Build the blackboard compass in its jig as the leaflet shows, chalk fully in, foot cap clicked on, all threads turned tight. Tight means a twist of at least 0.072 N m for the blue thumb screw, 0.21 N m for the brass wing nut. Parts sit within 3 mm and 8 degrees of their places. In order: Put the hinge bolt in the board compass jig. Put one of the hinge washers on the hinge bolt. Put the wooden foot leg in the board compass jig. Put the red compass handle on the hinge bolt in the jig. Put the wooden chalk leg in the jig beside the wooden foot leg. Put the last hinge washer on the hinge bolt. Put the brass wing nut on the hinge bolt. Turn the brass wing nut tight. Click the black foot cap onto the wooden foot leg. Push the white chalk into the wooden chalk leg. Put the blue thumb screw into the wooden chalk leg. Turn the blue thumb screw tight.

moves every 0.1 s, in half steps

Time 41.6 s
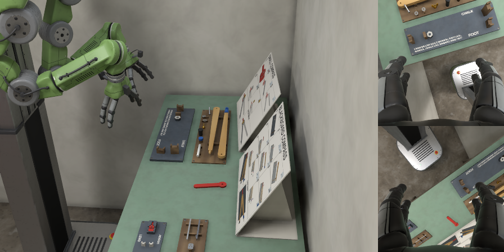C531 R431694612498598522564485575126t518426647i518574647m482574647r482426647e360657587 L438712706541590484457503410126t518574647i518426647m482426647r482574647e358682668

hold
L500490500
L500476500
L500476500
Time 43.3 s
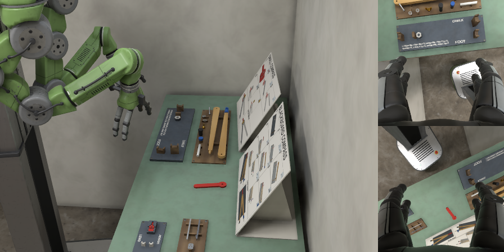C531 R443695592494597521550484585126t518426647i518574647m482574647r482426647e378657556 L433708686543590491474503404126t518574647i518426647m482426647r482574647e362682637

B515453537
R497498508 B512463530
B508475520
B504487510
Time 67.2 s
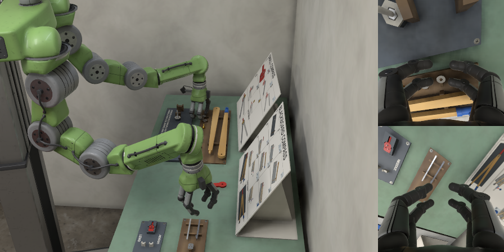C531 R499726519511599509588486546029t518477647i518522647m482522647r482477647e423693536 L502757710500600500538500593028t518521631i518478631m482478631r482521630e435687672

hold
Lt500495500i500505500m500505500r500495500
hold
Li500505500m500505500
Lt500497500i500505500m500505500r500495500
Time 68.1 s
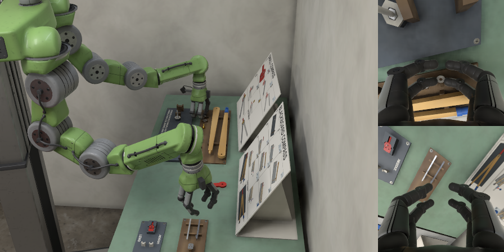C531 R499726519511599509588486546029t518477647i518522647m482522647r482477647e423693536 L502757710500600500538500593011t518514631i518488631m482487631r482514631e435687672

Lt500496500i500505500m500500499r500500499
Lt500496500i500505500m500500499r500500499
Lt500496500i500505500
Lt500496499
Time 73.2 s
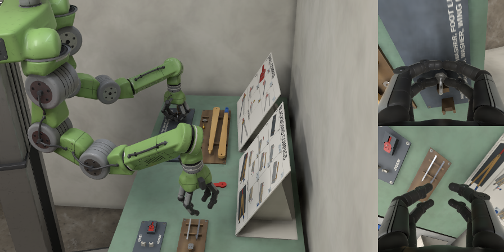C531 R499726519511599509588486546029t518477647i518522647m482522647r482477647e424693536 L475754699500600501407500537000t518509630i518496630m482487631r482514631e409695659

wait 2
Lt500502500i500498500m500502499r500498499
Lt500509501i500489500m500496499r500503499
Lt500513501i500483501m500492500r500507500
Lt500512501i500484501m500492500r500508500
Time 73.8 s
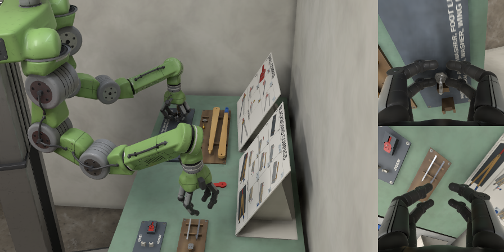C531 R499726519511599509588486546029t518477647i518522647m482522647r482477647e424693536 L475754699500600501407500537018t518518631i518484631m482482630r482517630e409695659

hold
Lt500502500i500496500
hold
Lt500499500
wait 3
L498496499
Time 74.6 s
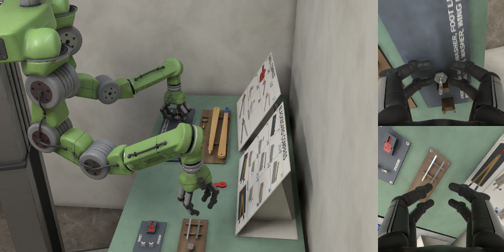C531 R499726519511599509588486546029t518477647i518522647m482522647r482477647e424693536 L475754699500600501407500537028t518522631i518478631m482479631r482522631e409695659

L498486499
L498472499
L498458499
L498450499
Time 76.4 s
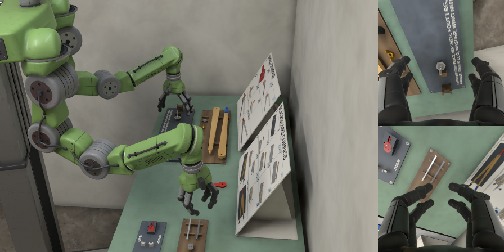C531 R499726519511599509588486546029t518477647i518522647m482522647r482477647e424693536 L475741699500600501407500537123t518569648i518430647m482430647r482570647e409689660

Li500496499
Lm500499500
hold
L498490499t500492500i500506500m500506500r500494500e505504504
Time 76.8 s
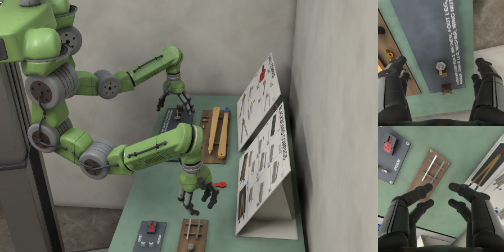C531 R499726519511599509588486546029t518477647i518522647m482522647r482477647e424693536 L475741699500600501407500537126t518574647i518426646m482426646r482574646e409689660

L500474500t500488500i500512500m500511500r500489500
L513464494500498500500t500489500i500512500m500512500r500488500
L539466484500492500500t500492500i500511500m500511500r500489500
L567478470498488499500t500494500i500511500m500511500r500489500
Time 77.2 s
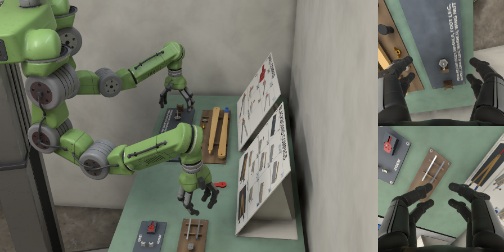C531 R498726519511599509588486546029t518477647i518522647m482522647r482477647e424694536 L478735698500600501406500535106t518561647i518439647m482439647r482561647e412687660

L587490462498484499500t500495500i500512500m500511500r500489500
L599496458500482500500t500495500i500511500m500511500r500489500
L602498457500482500500t500494500i500512500m500511500r500489500
L600498456501482498500t500493500i500512500m500512500r500488500
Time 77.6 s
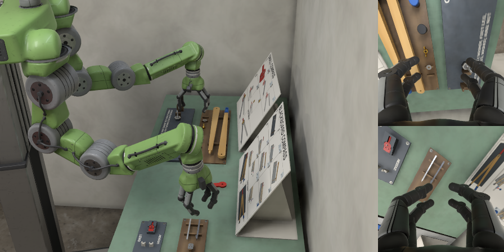C531 R499726519511599509588486546029t518477647i518522647m482522647r482477647e424694536 L498734690498600500403498524086t518554647i518452647m482452647r482549647e427680661

L597500457501482498500t500492500i500512500m500512500r500488500
L584512463501486498500t500491500i500512500m500512500r500488500
L558536473499490496500t500491500i500512500m500512500r500488500
L529552484499494496500t500491500i500512500m500512500r500488500e524518498
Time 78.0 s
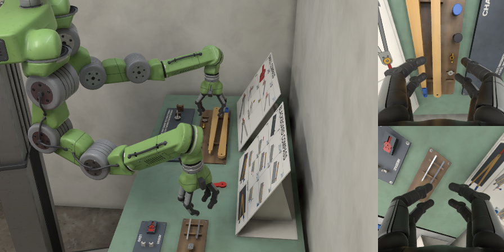C531 R499726519511599509588486546029t518477647i518522647m482522647r482477647e424694536 L515737682498600500401498514062t518544647i518466647m482465647r482535647e442674660

L510552495t500491500i500511500m500512500r500488500
L500538500t500488500i500506500m500505500r500495500
Lt500488500i500504500m500505500r500495500
Lt500488500
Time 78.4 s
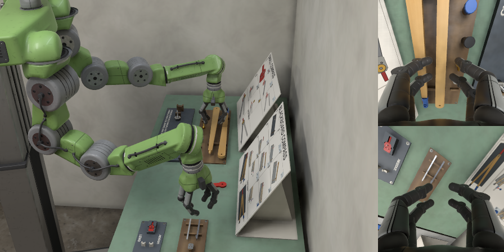C531 R498726519511599509588486546029t518477647i518522647m482522647r482477647e424694536 L517746681499600500401499512039t518531647i518476647m482475647r482525647e443678660

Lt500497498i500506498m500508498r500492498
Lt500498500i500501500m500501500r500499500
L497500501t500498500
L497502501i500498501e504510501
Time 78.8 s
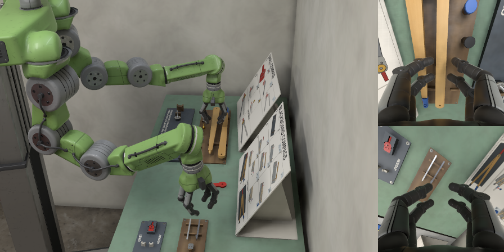C531 R499726519511599509588486546029t518477647i518522647m482522647r482477647e424694536 L517746681500600500401500512031t518526646i518479646m482479646r482521646e442678660

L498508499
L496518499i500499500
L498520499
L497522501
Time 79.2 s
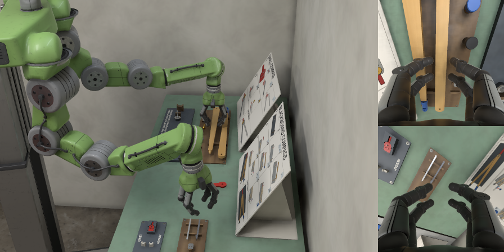C531 R499726519511599509588486546029t518477647i518522647m482522647r482477647e424694536 L516749681500600500401500513030t518523647i518477647m482477647r482523647e442680660

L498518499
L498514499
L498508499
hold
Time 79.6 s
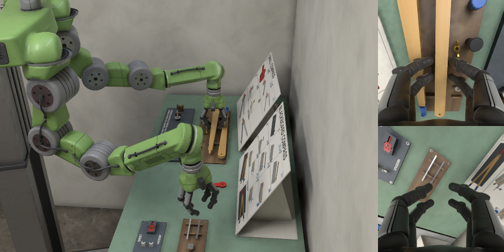C531 R499726519511599509588486546029t518477647i518522647m482522647r482477647e424694536 L517752681500600500401500513029t518523647i518478646m482477647r482523647e443681660

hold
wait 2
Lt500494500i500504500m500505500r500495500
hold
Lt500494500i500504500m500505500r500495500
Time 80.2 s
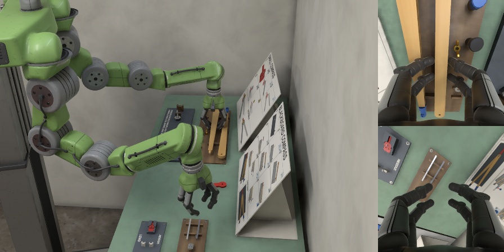C531 R499726519511599509588486546029t518477647i518522647m482522647r482477647e424694536 L517752682500600500401500513022t518519647i518481646m482480647r482519647e443681660

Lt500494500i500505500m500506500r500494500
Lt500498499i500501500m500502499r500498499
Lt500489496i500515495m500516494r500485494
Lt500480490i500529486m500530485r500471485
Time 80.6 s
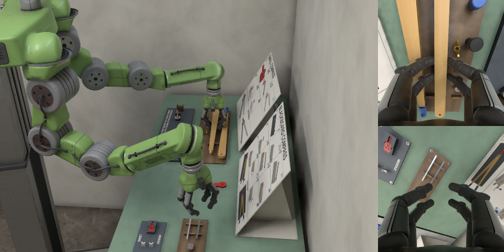C531 R499726519511599509588486546029t518477647i518522647m482522647r482477647e424694536 L517752681500600500401500513019t518517647i518482647m482482647r482518646e443681660

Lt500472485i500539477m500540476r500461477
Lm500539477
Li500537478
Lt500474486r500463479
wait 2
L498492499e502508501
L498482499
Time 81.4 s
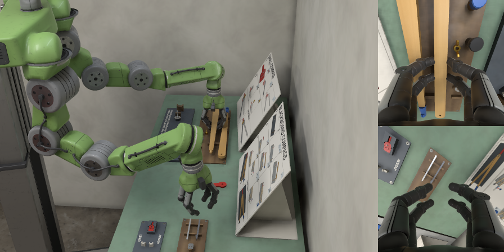C531 R499726519511599509588486546029t518477647i518522647m482522647r482477647e424694536 L517752682500600500401500512017t518515646i518483646m482483646r482517646e443682660

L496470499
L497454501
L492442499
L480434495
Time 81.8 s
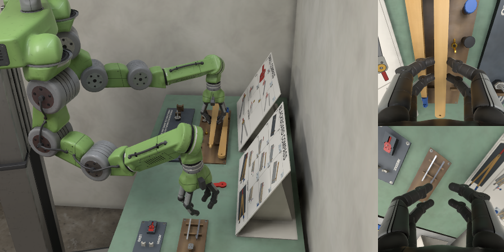C531 R499726519511599509588486546029t518477647i518522647m482522647r482477647e424695536 L516744682500600500401500512017t518515646i518483646m482483646r482517646e442680660

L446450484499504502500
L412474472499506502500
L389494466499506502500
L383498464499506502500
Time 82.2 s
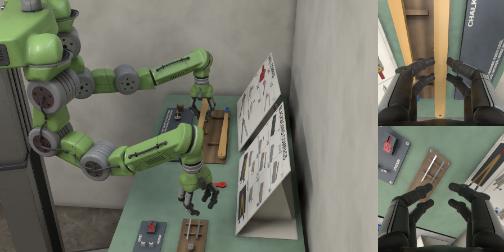C531 R499726519511599509588486546029t518477647i518522647m482522647r482477647e424695536 L502737677501600500401501516017t518515646i518483646m482483646r482517646e427684656

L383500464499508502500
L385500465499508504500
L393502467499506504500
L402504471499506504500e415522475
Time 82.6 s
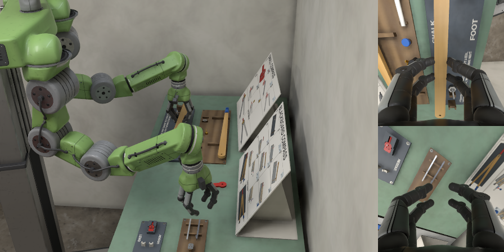C531 R498726519511599509588486546029t518477647i518522647m482522647r482477647e424695536 L479737670501600501402501521017t518515646i518483646m482483646r482517646e405689649

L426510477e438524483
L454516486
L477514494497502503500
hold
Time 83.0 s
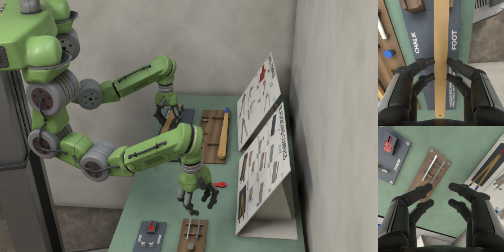C531 R498726519511599509588486546029t518477647i518522647m482522647r482477647e424695536 L468739667500600500403500523017t518515646i518483646m482483646r482517646e396693647

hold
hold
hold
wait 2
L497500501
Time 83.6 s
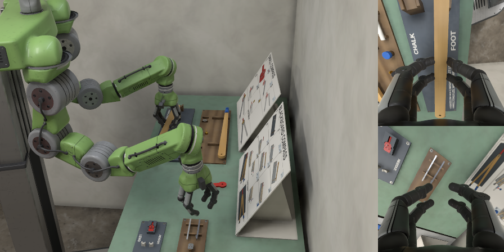C531 R498726519511599509588486546029t518477647i518522647m482522647r482477647e424695536 L468739667499600499403500523017t518515646i518483646m482483646r482517646e396693647

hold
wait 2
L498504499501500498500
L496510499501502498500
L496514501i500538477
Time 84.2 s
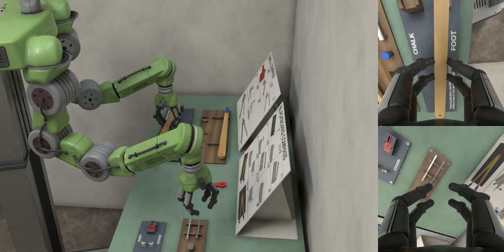C531 R499726519511599509588486546029t518477647i518522647m482522647r482477647e424695536 L468741667500600500403500524017t518515646i518483646m482483646r482517646e395694646

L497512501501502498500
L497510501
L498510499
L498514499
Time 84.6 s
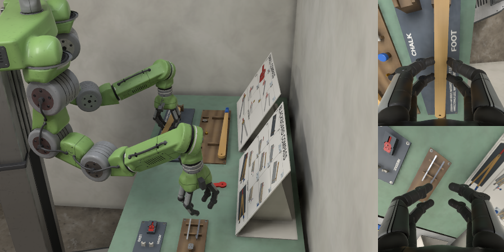C531 R499726519511599509588486546029t518477647i518522647m482522647r482477647e424695536 L467743667501600500403501524016t518515646i518483646m482483646r482517646e394695646

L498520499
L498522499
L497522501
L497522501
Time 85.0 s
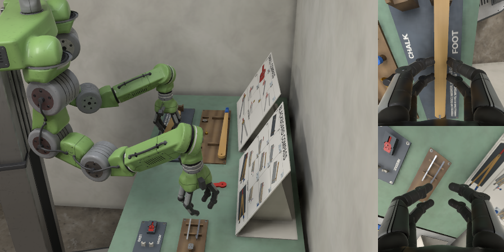C531 R499726519511599509588486546029t518477647i518522647m482522647r482477647e424695536 L467748667500600500403500524016t518515646i518483646m482483646r482517646e394697646

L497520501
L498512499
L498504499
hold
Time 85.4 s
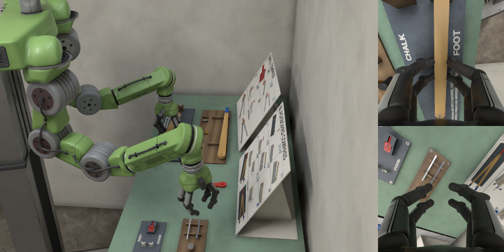C531 R499726519511599509588486546029t518477647i518522647m482522647r482477647e424695536 L467751667501600500403501524016t518515646i518483646m482483646r482517646e393699646

hold
Lt500482491i500528486m500535481r500473487
Lt500496501i500516496m500516496r500486497
Lt500526506i500484505m500484505r500521506
Lt500547504i500461505m500461505r500549503
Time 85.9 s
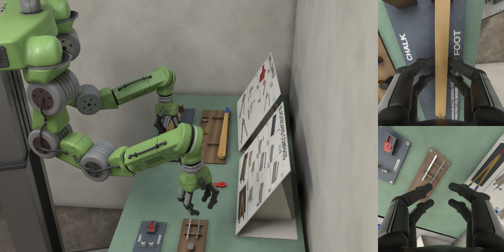C531 R499726519511599509588486546029t518477647i518522647m482522647r482477647e424695536 L468750667501600500403501524032t518527651i518479649m482479649r482524650e394698646

Lt500548501i500452502m500452502r500552500
Lt500535495i500461497m500461497r500539495
Lt500517495i500473494m500474494r500519494
Lt500510497m500486496r500508497
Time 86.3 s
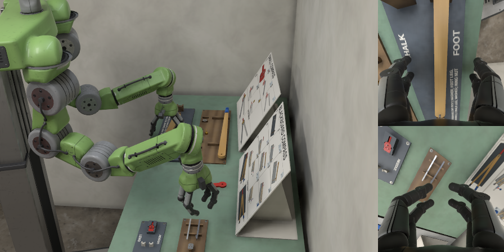C531 R499726519511599509588486546029t518477647i518522647m482522647r482477647e424695536 L467751667501600500403501524124t519572648i518431648m482432648r482571647e393699646

hold
Lt500503499
Lt500497500i500502500m500501500r500498500
L498484499t500491500i500508500m500507500r500492500
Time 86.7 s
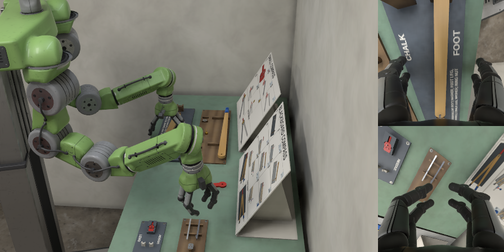C531 R499726519511599509588486546029t518477647i518522647m482522647r482477647e424695536 L467751667501600500403501524126t519575647i518427646m482427647r482574647e393699646

L498464499t500487500i500512500m500511500r500488500
L503446492500494500500t500489500i500512500m500510500r500489500
L508438482500486500500t500491500i500511500m500510500r500489500
L523454451499468502500t500494500i500512500m500510500r500489500e522474497
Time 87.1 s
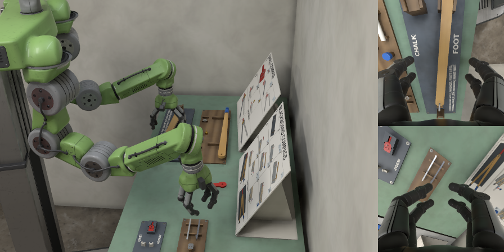C531 R498726519511599509588486546029t518477647i518522647m482522647r482477647e424695536 L469740664501600500402501518101t519560647i518442647m482440647r482559647e394694646

L538478420499450502500t500495500i500512500m500510500r500489500e530486491
L547494400499436502500t500495500i500512500m500510500r500489500e537490485
L549498394498432499500t500493500i500512495m500510500r500489498
L549500394498430499500t500492499i500512490m500510496r500489493e544486477
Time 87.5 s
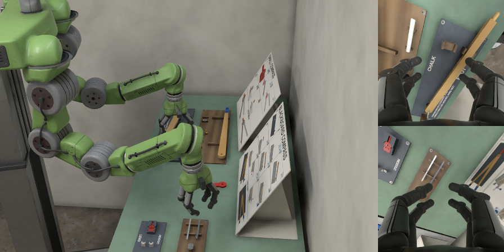C531 R499726519511599509588486546029t518477647i518522647m482522647r482477647e424695536 L479738644500600500404500473079t518552647i518458645m482452647r482545646e402691643

L547500394498430499500t500492499i500512485m500510492r500488488e549490474
L549500394499432497500t500492498i500511488m500511487r500488486
L549498394499432497500t500491494i500511493m500512487r500489490
L550498392498430499500t500491491i500510498m500511491r500490495
